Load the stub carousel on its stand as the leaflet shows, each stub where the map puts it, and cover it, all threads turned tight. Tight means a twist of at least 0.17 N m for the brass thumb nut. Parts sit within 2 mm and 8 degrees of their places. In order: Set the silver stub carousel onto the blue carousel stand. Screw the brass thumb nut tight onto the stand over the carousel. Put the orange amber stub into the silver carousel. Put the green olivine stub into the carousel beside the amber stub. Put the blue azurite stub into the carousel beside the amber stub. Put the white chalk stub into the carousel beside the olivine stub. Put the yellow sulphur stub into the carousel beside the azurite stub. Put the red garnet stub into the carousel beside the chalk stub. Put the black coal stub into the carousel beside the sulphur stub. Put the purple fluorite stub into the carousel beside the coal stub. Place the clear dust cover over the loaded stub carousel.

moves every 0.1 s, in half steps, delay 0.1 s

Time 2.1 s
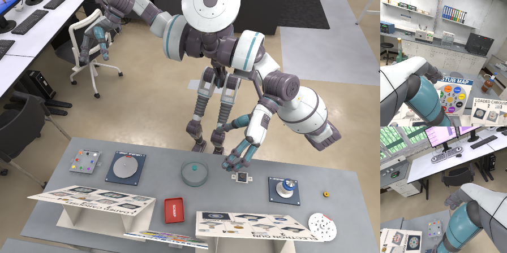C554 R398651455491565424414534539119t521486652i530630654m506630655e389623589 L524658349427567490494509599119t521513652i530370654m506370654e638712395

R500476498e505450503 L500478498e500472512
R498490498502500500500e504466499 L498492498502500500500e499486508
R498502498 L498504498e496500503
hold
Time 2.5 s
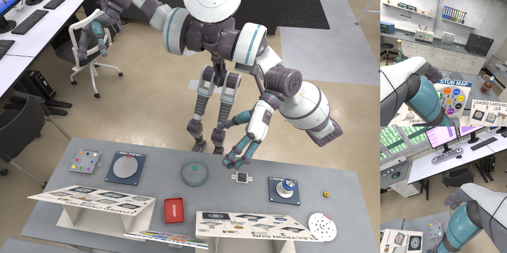C554 R397647454491565425414533539119t521486652i530630654m506630655e390613590 L524655349427568490494508599119t521513652i530370654m506370654e638707397

hold
hold
hold
Lm500501500
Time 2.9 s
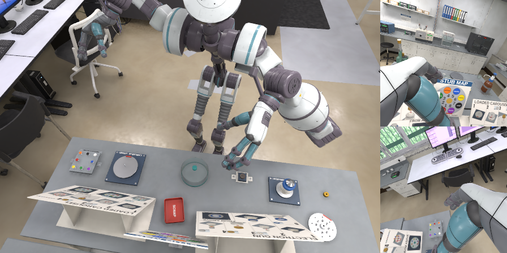C554 R397648454491565425414534539119t521486652i530630654m506630655e390613590 L524655349427568490494508599119t521513652i530370654m506370654e637707397

Li497500500m500518500
Li494500500m500549485
Li493500499m502566457
Li495500499m503553443
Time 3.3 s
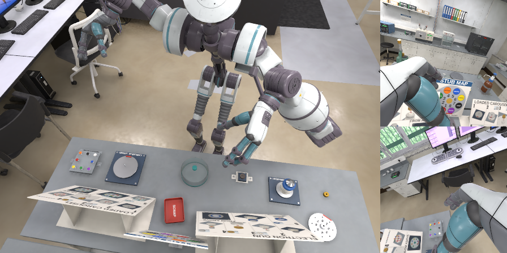C554 R397648454491565425414534539119t521486652i530630654m506630655e390613590 L524655349427568490494508599104t521514652i526371653m506407647e637707397

Lm503525457
hold
Lm500501494
hold
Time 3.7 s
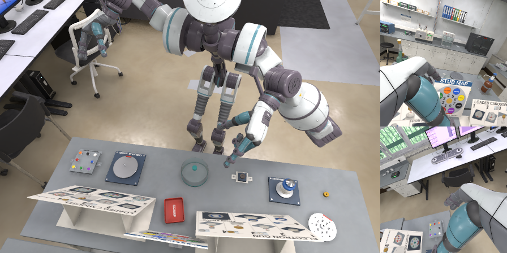C554 R397647454491565425414534539119t521486652i530630654m506630655e390613590 L524655349427568490494508599085t521514652i522371653m509446595e637707397

hold
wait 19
L525516494499496494500t500497501i499511502
L552536486500492488500t500493501i499514502
L576550480500490486500t500490501i500515501
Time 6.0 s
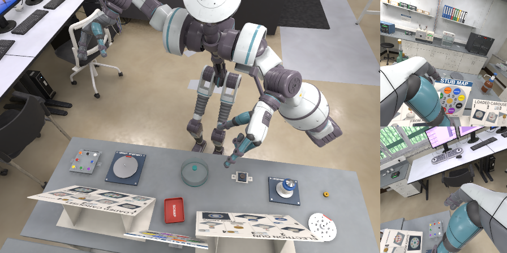C554 R397647454491565425414534539119t521486652i530630654m506630655e390613590 L525656348428569489493509599084t521513652i522373653m508446593e639707398

L588556478500490484500t500490500i500512500
L591562476499490480500t500490500i500511500
L587562476499492480500t500490500i500510495
L579560478499494482500t500489500i501510489
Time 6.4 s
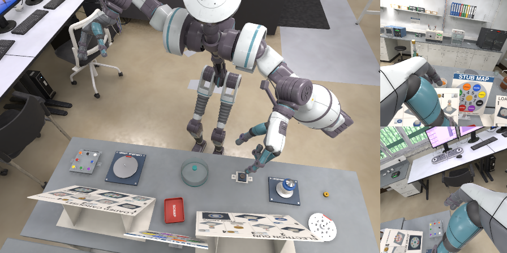C554 R398647454491565425414534539119t521486652i530630654m506630655e390613590 L543668343438577484487510599061t522501653i521392654m508446593e655706411

L574554478500496484500t500490499i502509485e558484562
L570552479500498484500t500490494i503509486e529524544
L572556479498500484500t501489486i502509492e498572529
L576562478498502484500t502489482i501504497e495580531
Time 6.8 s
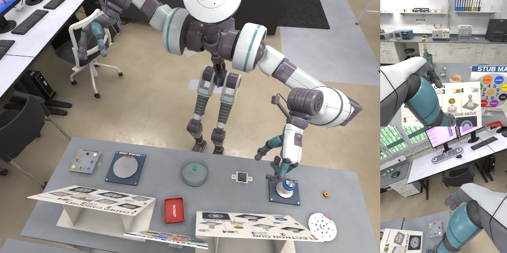C554 R397647454491565424414534539119t521486652i530630654m506630655e390613590 L562682338449584482487513598038t522485650i524408637m508446593e666710425

L579568475499502482500t502491486i501503499e504562540
L583568475499504480500t501494493i500502499
L583570477499508480500t500497498i500502500
L583574477497512480500
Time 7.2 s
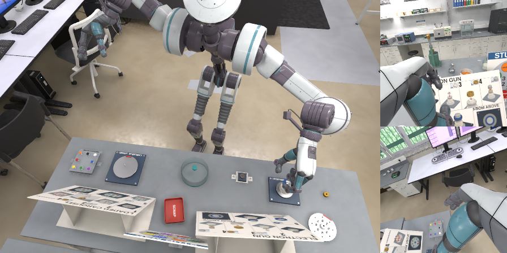C554 R397647454491565425414534539119t521486652i530630654m506630655e390613590 L577694334458589482490516598025t524474634i525412635m508446593e666720432

L581574475497516482500t500499500
L581576475499518482500
L579576476499522482500t500497499i500503499m500500498
L577578476497526482500t500498500i500501500m500500499
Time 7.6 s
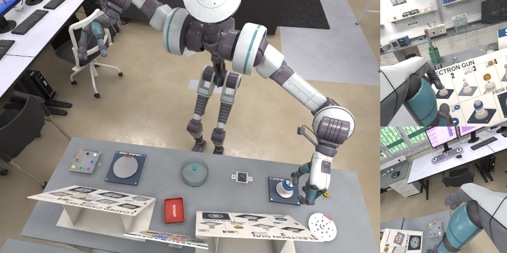C554 R397647454491565425414534539119t521486652i530630654m506630655e390613590 L595710329468593484504518598023t524473633i525413635m508446593e668729441

L575578476498530484500i500499500
L575578476500532484500i500499500m500500501
L572578479500534484500
L568578479500536484500
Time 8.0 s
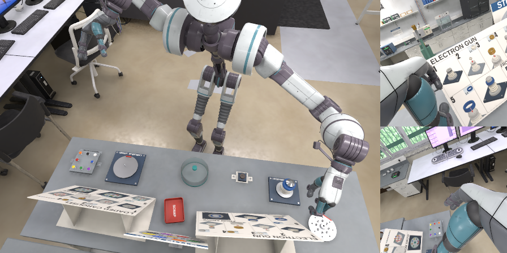C554 R397647454491565425414534539119t521486652i530630654m506630655e390613590 L612727324476597489527517595021t524471633i525413635m508446592e669733447

L566576480500538484500
L565574478498538484500
L568574479498536484500
L568576479500534484500
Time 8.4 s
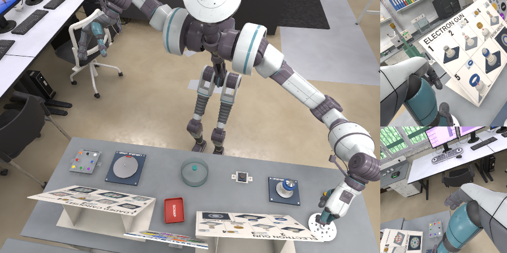C554 R397647454491565425414534539119t521486652i530630654m506630655e390613590 L626743320485599494553513584021t524471633i525414635m508446593e669732447

L564580480500534486500
L554584483500530488500
L535580489501518492500
L516564496499508494500
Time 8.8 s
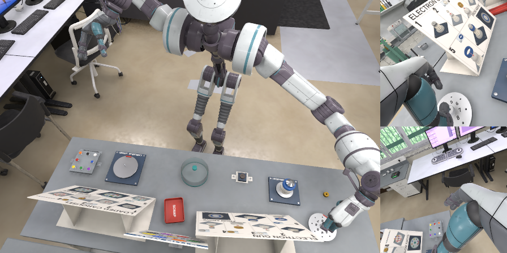C554 R397647454491565425414534539119t521486652i530630654m506630655e390613590 L640760316493600496573507568021t524471633i525414635m508446593e668730442

L502534500
hold
L500498500
hold
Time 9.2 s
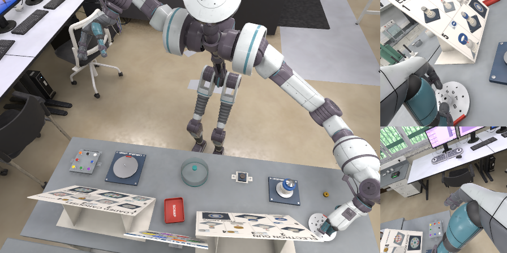C554 R397647454491565425414534539119t521486652i530630654m506630655e390613590 L642769316496600496575506565021t524471633i525414635m508446593e667732442

L500502500
L500506498
L498510498
L498512498
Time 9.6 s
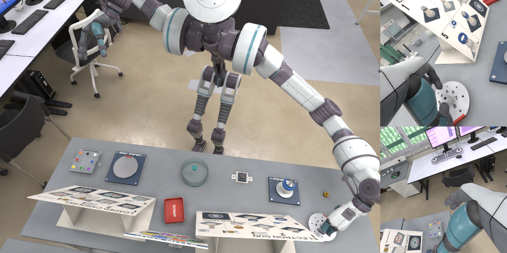C554 R397647454491565425414534539119t521486652i530630654m506630655e390613590 L642770316496600496575506565021t524471633i525414635m508446593e667732442

L498512500
L498510500
L498510498
L498512498
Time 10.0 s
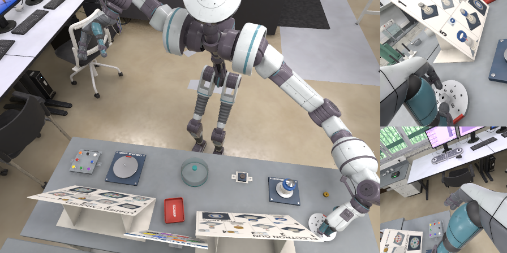C554 R397647454491565425414534539119t521486652i530630654m506630655e390613590 L641772315496600496575506565021t524471633i525414635m508446593e666733442

L498512500
L500512500
L500512500
L500512500
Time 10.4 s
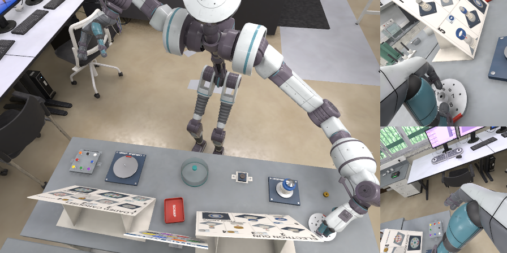C554 R397647454491565425414534539119t521486652i530630654m506630655e390613590 L641774315496600496575506565021t524471633i525414635m508446593e665734442

L500512500
L500512500
L500512500
L500500500
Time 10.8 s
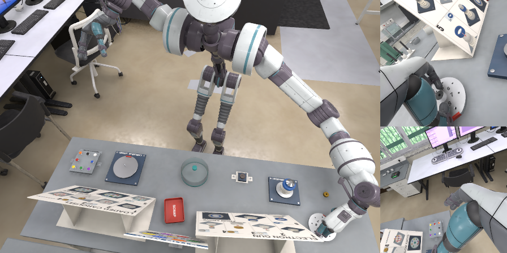C554 R397647454491565425414534539119t521486652i530630654m506630655e390613590 L641776315496600496575506566021t524470633i525414635m508446593e665735442

Lt500500501
hold
hold
hold
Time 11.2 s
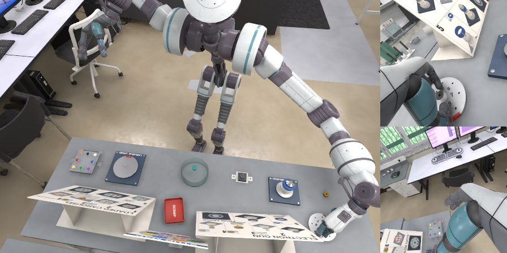C554 R397647454491565425414534539119t521486652i530630654m506630655e390613590 L641776315496600496575505566021t524470633i525414635m508446593e665735442

hold
L501500504
L502498510t500498500i500502500
L501502508t500498499
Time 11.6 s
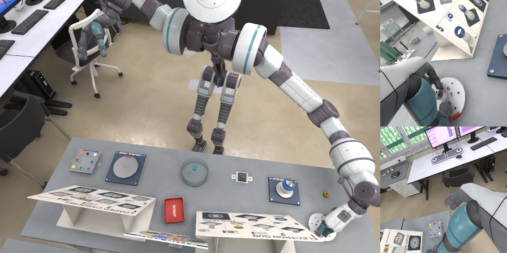C554 R397647454491565425414534539119t521486652i530630654m506630655e390613590 L641776316496600496575506566020t524470633i525414635m508446593e665735442

Lt501494498i501505498m500500497
L500502500t501490497i501509497m500501496
Lt501492498m500501496
Lt500493498i501507498m500500496
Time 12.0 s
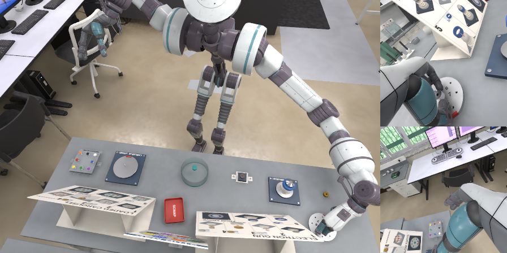C554 R397647454491565425414534539119t521486652i530630654m506630655e390613590 L641776317496600496575506565009t525462631i526420633m508446590e665735443

L500500500t501495499i501505498m500500496
Lt500496499i501504499m500500496
L500498500t500496499i501505499m500500496
L500480500t500495499i501507499m500500496
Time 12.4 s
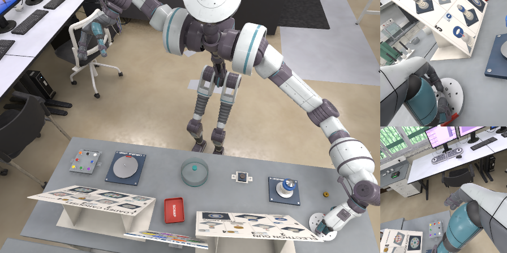C554 R397647454491565425414534539119t521486652i530630654m506630655e390613590 L641776317496600496575506565005t525460631i527422633m508446585e665735444

L500456500t501494498i501507498m500500496
L492424501t501493498i501507498m500500497
L481406507t500493498i500506498m500499497
L462402514502498500500t499506504i499496504m500499501
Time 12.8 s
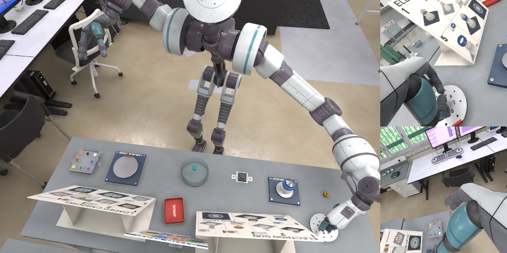C554 R398647454491565425414533539119t521486652i530630654m506630655e390613590 L640765317496600496575506566000t526453630i528430631m509446580e667732443

L468440513t499504504i499497504m500500513
Lt499501503i500501503
L500502498500500502500t499495501
Lt500495500i501505500
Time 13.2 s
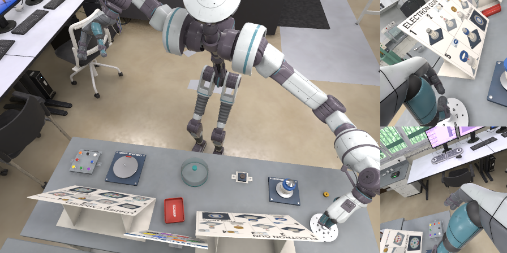C554 R397648454491565425414534539119t521486652i530630654m506630655e390613590 L635754319496600496575505566000t524455633i527430635m509446592e670727443

Lt500495500i500504500
Lt500500499i500501500
Lt500497498i500504498m500500499
L508510497t500500499i500500499
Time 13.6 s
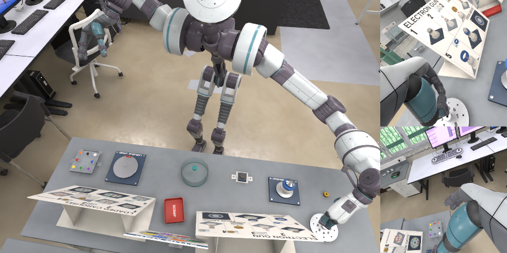C554 R397647454491565425414534539119t521486652i530630654m506630655e390613590 L635754319496600496575506566000t524451633i528433635m509446593e669728443

L521526491t500509500i499490500
L532544485t500516501i498483500m500500501
L538554482500502500500t500518502i498482500
L530554487t500512502
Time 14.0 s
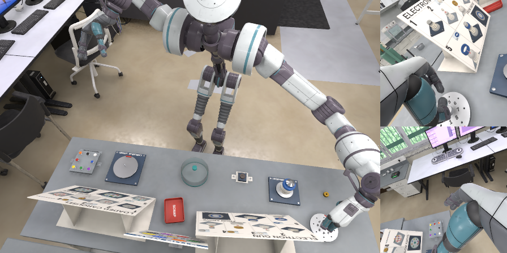C554 R397647454491565425414534539119t521486652i530630654m506630655e390613590 L640761316495600497575506566008t524462633i526421635m509446592e668729442

L515544494500500498500t500505500
L504530499
hold
hold
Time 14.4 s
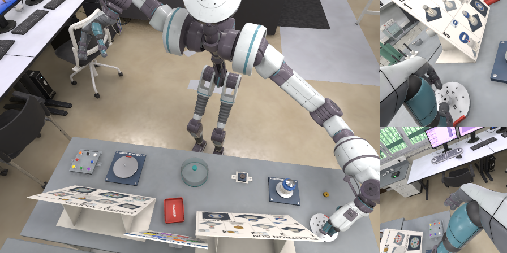C554 R397647454491565425414534539119t521486652i530630654m506630655e390613590 L643769315496600497575505566020t524470634i525413635m509446593e667731441

hold
hold
L500504500
L498508502
L499512504
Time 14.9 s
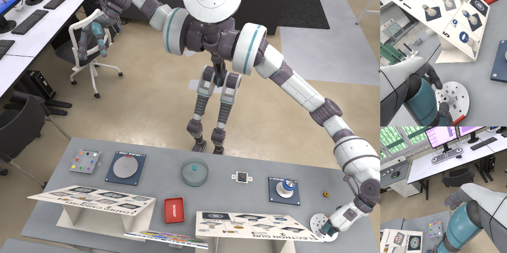C554 R397647454491565425414534539119t521486652i530630654m506630655e390613590 L643769315496600496575505566020t524470633i525413635m509446593e667731441

L499510504
L501510504
L500512502
L500512500
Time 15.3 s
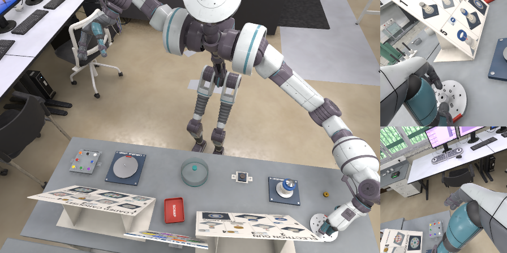C554 R397647454491565425414534539119t521486652i530630654m506630655e390613590 L643772316496600496575505566020t524470633i525413635m509446593e666732442

L500512500
L500510500
L500512500
L500512500
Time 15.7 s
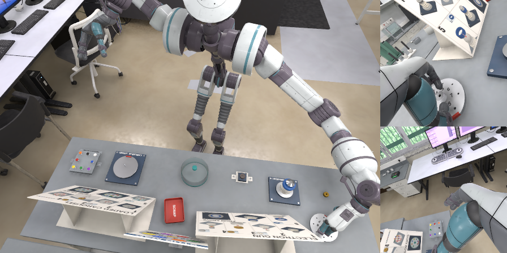C554 R397647454491565425414534539119t521486652i530630654m506630655e390613590 L643774316496600497575505566020t524470633i525413635m509446593e666734443

L500512500
L500512500
L500512500
L500500500
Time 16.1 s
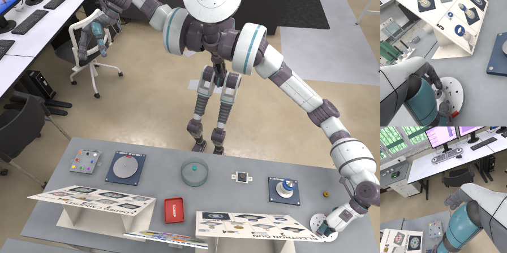C554 R397647454491565425414534539119t521486652i530630654m506630655e390613590 L643776316496600496575505566020t524470633i525413635m509446593e665734443

hold
hold
hold
hold
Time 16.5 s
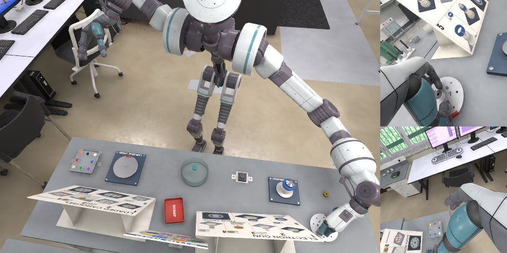C554 R397647454491565425414534539119t521486652i530630654m506630655e390613590 L643776316496600497575505566020t524470633i525413635m509446593e665734443

Lt500501500
hold
L499500492
L500498486t500499500i500501500
L500500488
L499504496t500495499i500504499m500500498
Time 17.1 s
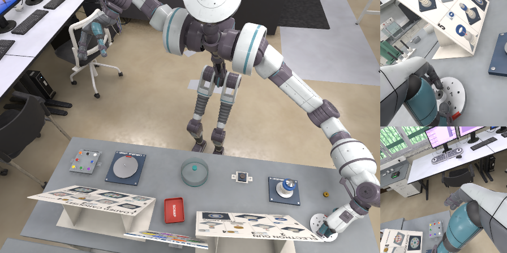C554 R397647454491565425414534539119t521486652i530630654m506630655e390613590 L643776315496600497575505566021t524471633i525414635m509446593e665734441

L500504500t500499500i500500501m500499500
Lt500499500i500501500m500500501
Lt501496499i501504499m500500498
Lt501492498i501509497m500501496
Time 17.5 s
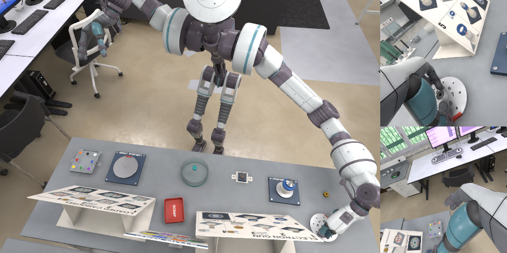C554 R397647454491565425414534539119t521486652i530630654m506630655e390613590 L643776314496600497575505566017t524468633i525415635m509445593e665734441

Lt501488497i502511496
Lt501490497i502509497m500500496
Lt500491498i501508498m500500496
Lt501491497m500500496
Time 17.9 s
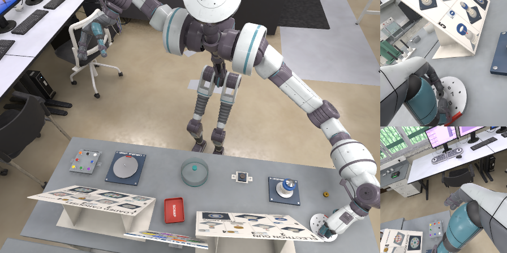C554 R397647454491565425414534539119t521486652i530630654m506630655e390613590 L643777314496600497575505566007t525461632i527422633m509446588e665734441

Lt501491497i501509497m500500496
Lt501490496i502511496m500500496
Lt501489496m500500496
hold
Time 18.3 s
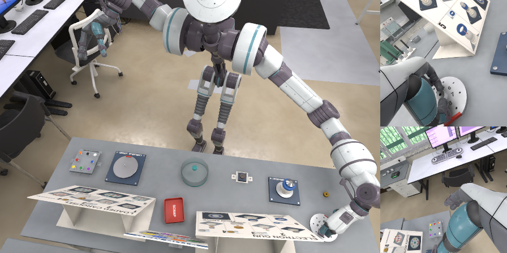C554 R397647454491565425414534539119t521486652i530630654m506630655e390613590 L643776314497600497575505566006t525461632i526422634m509446583e665734441

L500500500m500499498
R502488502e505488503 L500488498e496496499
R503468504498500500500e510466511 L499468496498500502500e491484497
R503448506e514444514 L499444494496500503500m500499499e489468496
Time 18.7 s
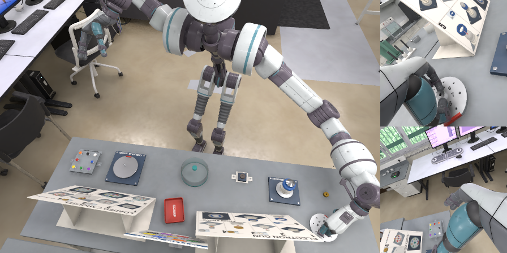C554 R398647454491565425414534539119t521486652i530630654m506630655e390612590 L643776314497600497575505566007t524461633i527423634m509445580e664734441

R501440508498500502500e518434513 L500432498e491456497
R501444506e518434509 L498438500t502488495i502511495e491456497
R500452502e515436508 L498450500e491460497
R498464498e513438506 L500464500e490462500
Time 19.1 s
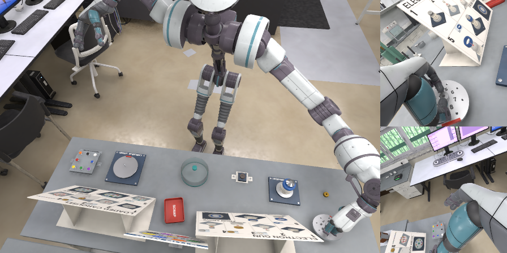C554 R398634455490564424414533539119t521486652i530630654m506630655e394600593 L643763313495600495575507566006t524460633i527424635m509444579e662726440

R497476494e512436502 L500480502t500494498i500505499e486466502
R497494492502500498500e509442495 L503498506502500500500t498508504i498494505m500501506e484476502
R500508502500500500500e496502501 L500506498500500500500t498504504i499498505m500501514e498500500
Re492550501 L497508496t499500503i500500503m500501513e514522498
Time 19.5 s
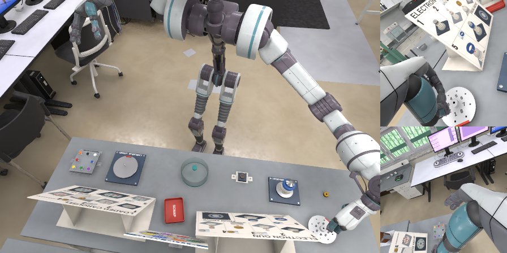C554 R398629455491564424414534539119t521486652i530630654m506630655e397586593 L643757314495600495575507566000t525451630i528432632m509445580e660719440

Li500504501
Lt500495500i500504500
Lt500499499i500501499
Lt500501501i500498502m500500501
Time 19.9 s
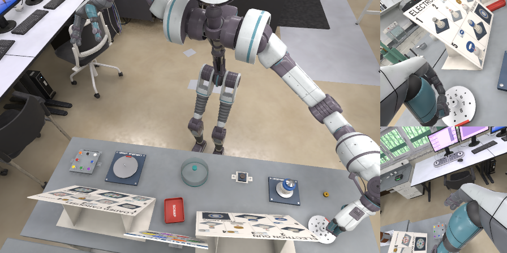C554 R398629455490564424414533539119t521486652i530630654m506630655e396593594 L643757313495600494575507566000t524451633i527433636m509446593e662721440

Lt500510510i498486513m499500512
Lt499531520i496464520m498482541
Lt499547519i500449515m497455556
Lt498546509i504455504m498431545
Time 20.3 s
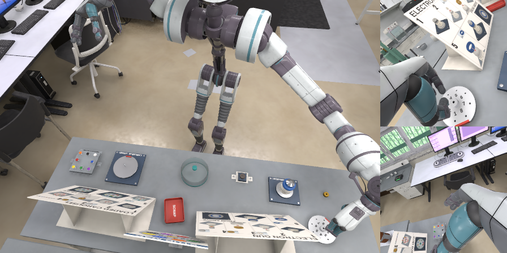C554 R398630455490564424414533539119t521486652i530630654m506630655e396593593 L643759313495600495575507566012t524463644i525416650m508445610e661722440

Lt500532500i506474498m499441520
Lt499517497m500467503
Lm500488499
hold
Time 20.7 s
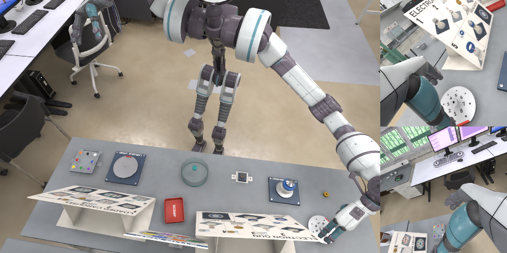C554 R398630455490564424414533539119t521486652i530630654m506630655e396593593 L643758313495600495575507566119t523511653i530371654m506373655e661722440

L500502500t499493501i500503501m500503500
L498504500500502500500t499489501i500506501m500508500
L498506500502504498500t499487501i500509501m500511500
L498506500t500489500i500510500m500511500
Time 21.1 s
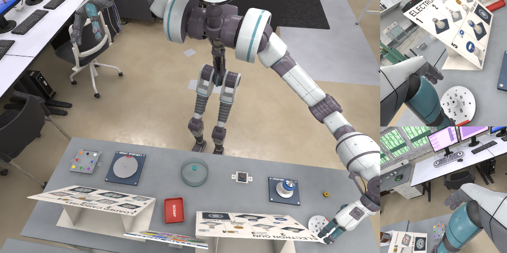C554 R398630455491564424414533539119t521486652i530630654m506630655e395593593 L643759313495600495575507565112t522507653i530374655m506374655e661722440

L498504500500502498500t500489500i500510500m500511500
L496506501500504500500t500489500i500510500m500511500
L498506500502504500500t500489500i500510500m500511500
L498506498t500489500i500510500m500510500
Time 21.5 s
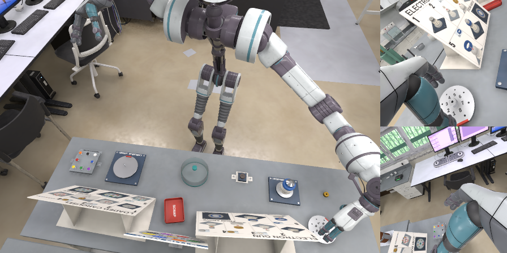C554 R398630455491564424414533539119t521486652i530630654m506630655e395593593 L642760313496600496577506564084t521492653i530387655m506388655e661722439

L498506498502502498500t500490500i500510500m500511500
L498506500502504498500t500491500i500511500m500511500
L498506500t500492500i500511500m500511500
L498506500500504500500t500492500i500511500m500511500
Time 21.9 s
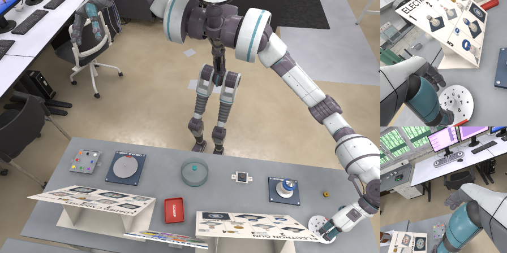C554 R398630455491564424414533539119t521486652i530630654m506630655e395593593 L642762313497600497579504562055t521479653i530402655m506404655e660721438

L496508501502504498500t500491500i500511500m500511500
L496506501t500491500i500506500m500506500
L498506500502502498500t500497500i500506500m500505500
L498506500500504500500t500497500i500504500
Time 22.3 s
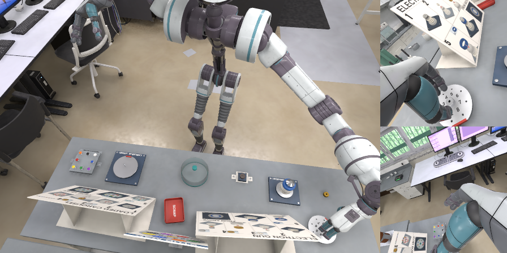C554 R398630455491564424414533539119t521486652i530630654m506630655e395593593 L641763313498600498580502560035t521469653i530414655m506415655e660721437

L498506500500504500500t500497499i500505499m500503499
L498506500t500499500i500502500m500501500
L498506500502502498500t500499500
L498506500502504498500
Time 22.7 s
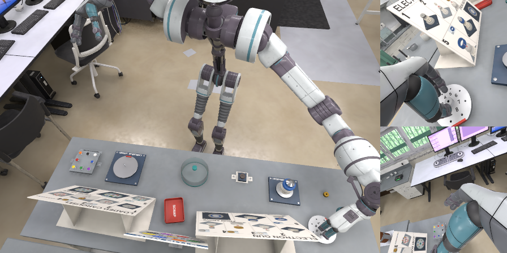C554 R398630455491564424414533539119t521486652i530630654m506630655e395593593 L641764314499600499581502558028t521466653i530419654m506418654e659721436

L498506500502504498500
L498506500
L498504500500502500500
L498502500500502500500
